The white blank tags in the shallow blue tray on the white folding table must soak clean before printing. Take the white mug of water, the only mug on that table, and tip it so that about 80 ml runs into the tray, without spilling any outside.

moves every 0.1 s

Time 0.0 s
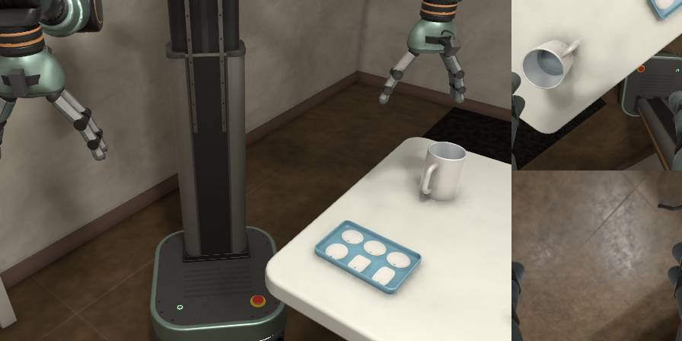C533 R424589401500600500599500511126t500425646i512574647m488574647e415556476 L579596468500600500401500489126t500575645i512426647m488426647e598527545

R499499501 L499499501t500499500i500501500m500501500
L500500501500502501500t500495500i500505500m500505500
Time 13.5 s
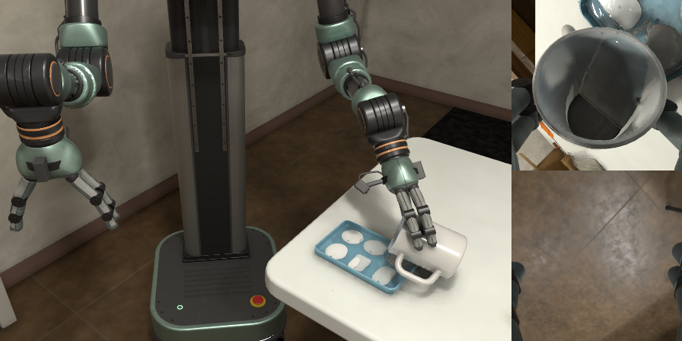C533 R424621401500600500599500511126t500425646i512574647m488574647e415588476 L572641414526571435518563576072t500546645i512457647m488457646e548598532

L498498502499500497500
L499498501499500497500
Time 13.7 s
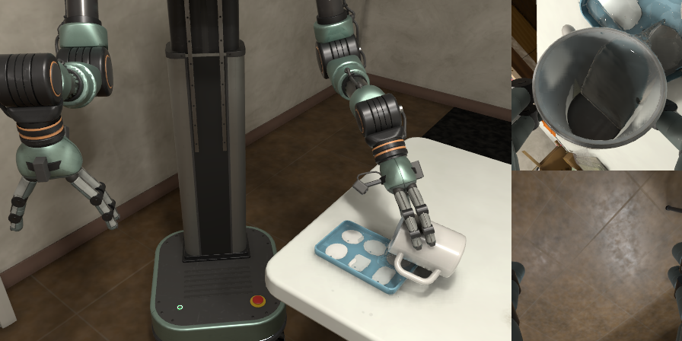C533 R424621401500600500599500511126t500425646i512574647m488574647e415588476 L571641414528570434519563575072t500546645i512457647m488457646e547598533

L499498501
L501497501501500503500
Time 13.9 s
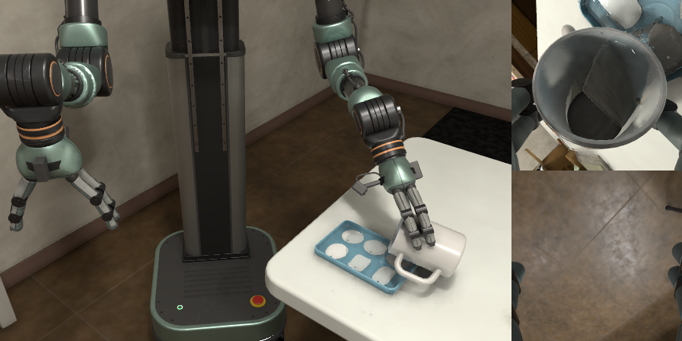C533 R424621401500600500599500511126t500425646i512574647m488574647e415588476 L571641414528569434520563575072t500546645i512457647m488457646e547598533

L504497500503500508500
L507496498505500513500
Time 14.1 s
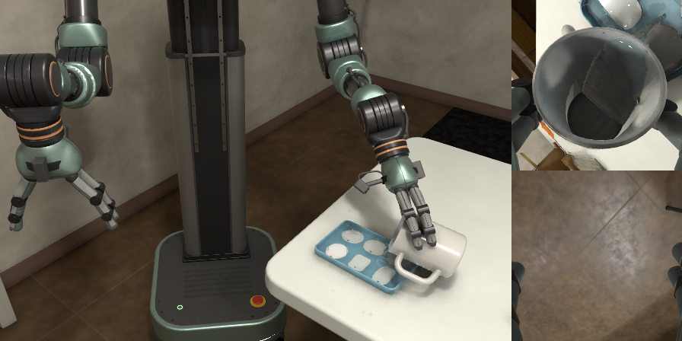C533 R423621401500600500599500511126t500425646i512574647m488574647e415588476 L572641414525572435517563576072t500546645i512457647m488457646e550597532

L509497496507500517500
L511493496508500518500
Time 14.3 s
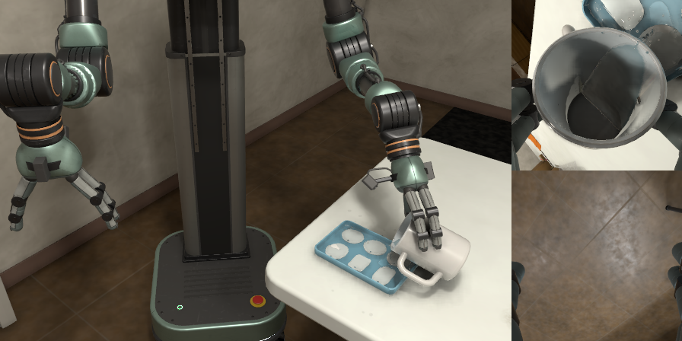C533 R424621401500600500599500511126t500425646i512574647m488574647e415588476 L574641413516578439510560579072t500546645i512457647m488457646e556595529

L512490496508500518500
L511485496508500518500
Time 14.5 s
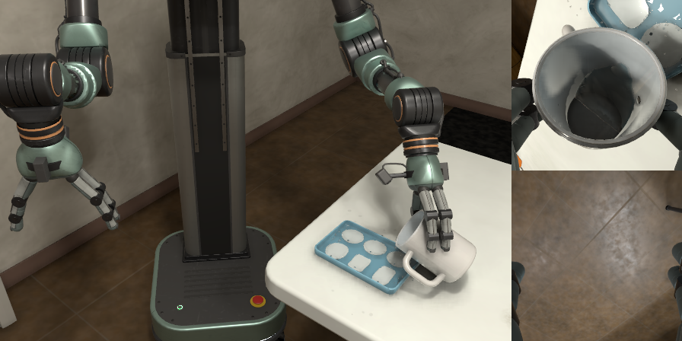C533 R424621401500600500599500511126t500425646i512574647m488574647e415588476 L576640412506583444502556583072t500546645i512457647m488457646e563592525

L511481496508500518500
L512482496507501518500
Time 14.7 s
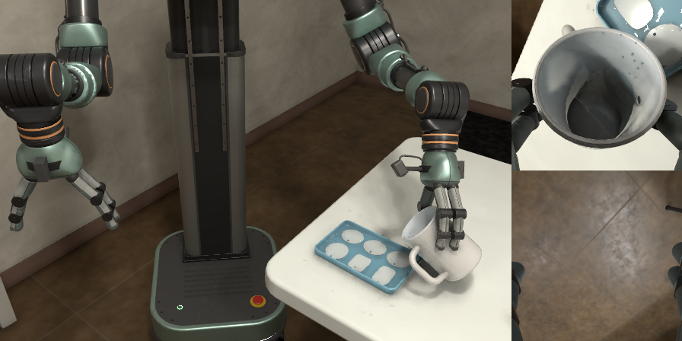C533 R424621401500600500599500511126t500425646i512574647m488574647e415588476 L578636411495586449495551586072t500546645i512457647m488457646e568589520

L512485496507501518500
L510491497506500514500
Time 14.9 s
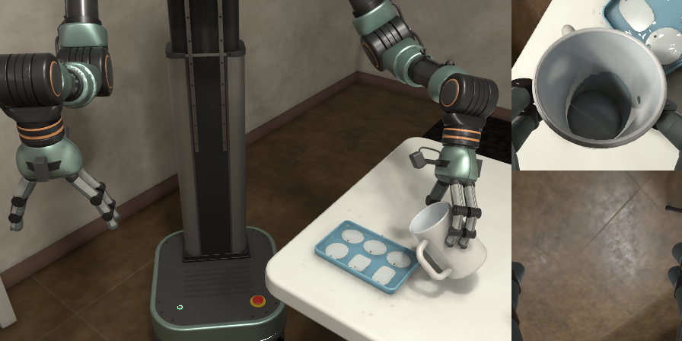C533 R424621401500600500599500511126t500425646i512574647m488574647e415588476 L581634411483587453489545588072t500546645i512457647m488457646e573585516

L506494498504500509500
L502497500502500505500
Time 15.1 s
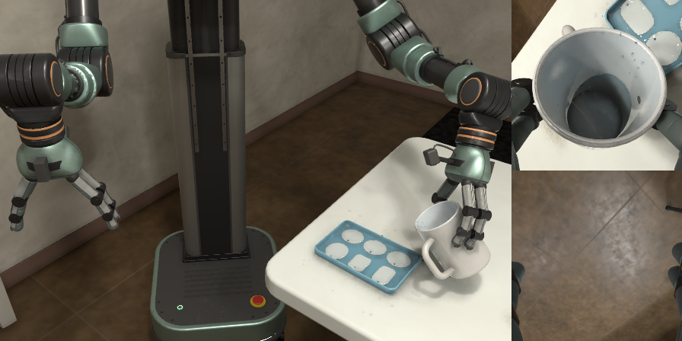C533 R424621401500600500599500511126t500425646i512574647m488574647e415588476 L582633410476587456486541590072t500546645i512457647m488457646e575583513

hold
hold
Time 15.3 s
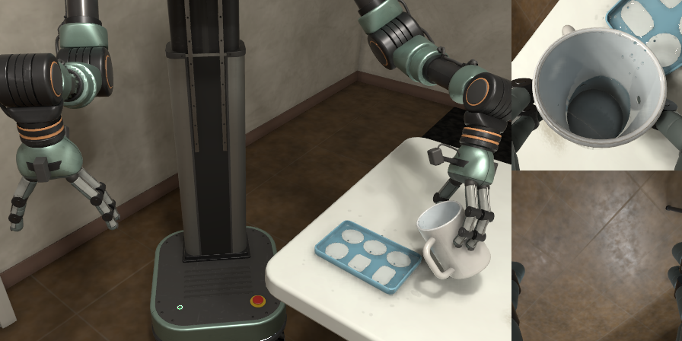C533 R424621401500600500599500511126t500425646i512574647m488574647e415588476 L582633410475587457485540590072t500546645i512457647m488457646e575582512

L499497501
hold
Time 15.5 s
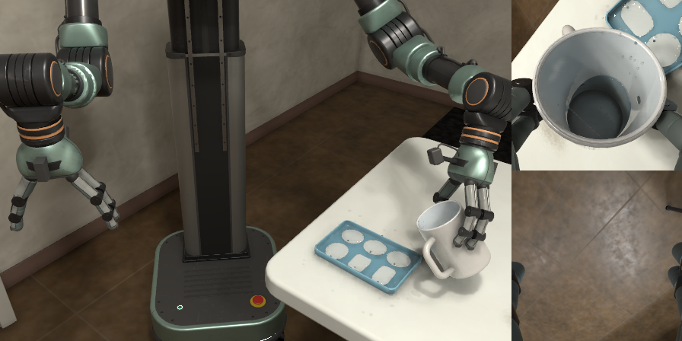C533 R424621401500600500599500511126t500425646i512574647m488574647e415588476 L582633410475587457485540590072t500546645i512457647m488457646e575582512

hold
L500497505501500502500
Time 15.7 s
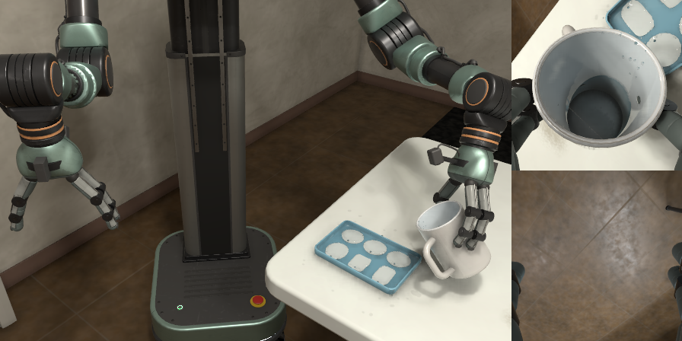C533 R424621401500600500599500511126t500425646i512574647m488574647e415588476 L582633410475587457485540590072t500546645i512457647m488457646e575582512

L503496511502500505500
L508495523504500510500
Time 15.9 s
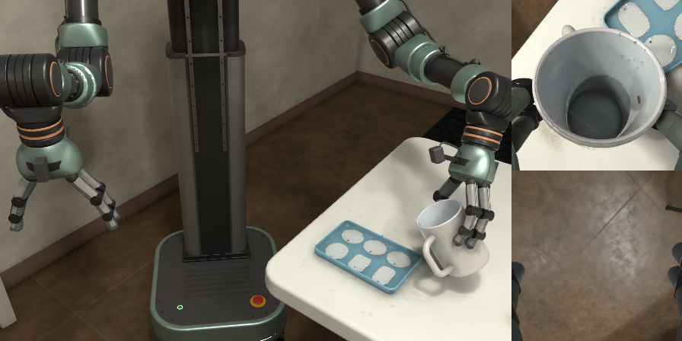C533 R424621401500600500599500511126t500425646i512574647m488574647e415588476 L583633411472586458484539591072t500546645i512457647m488457646e576581513

L512494537507500516500
L517494549510500522500
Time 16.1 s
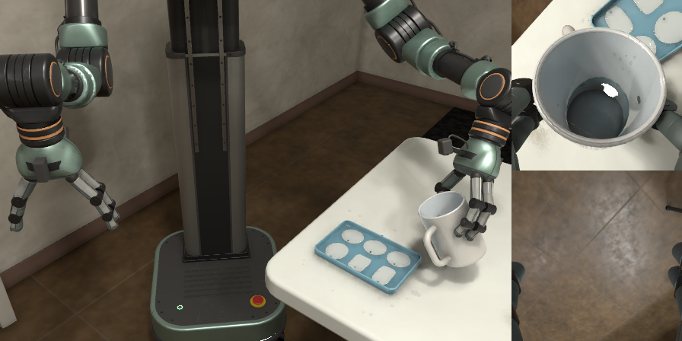C533 R424621401500600500599500511126t500425646i512574647m488574647e415588476 L584632416466585461481535592072t500546645i512457647m488457646e581579516

L520493557512500526500
L522493561512500527500
